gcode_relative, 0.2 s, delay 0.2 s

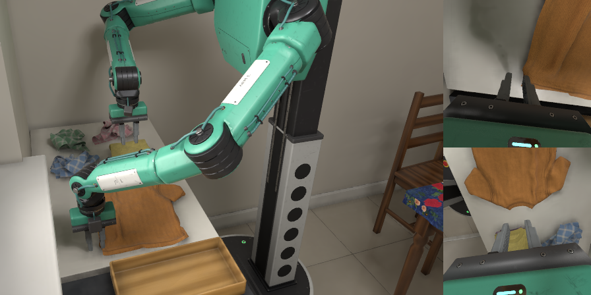R 451 -79 966, 0 0 -100, 100 1 0, 29. L 607 205 809, -1 0 -100, -100 0 1, 21. Base. Camera 679 1141 1633, -36 -80 -49, -92 38 7

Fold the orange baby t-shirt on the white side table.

T2 G91 G1 X0.1 Y-4.7 Z15.7 A0.0 B0.0 C0.0 S28.5
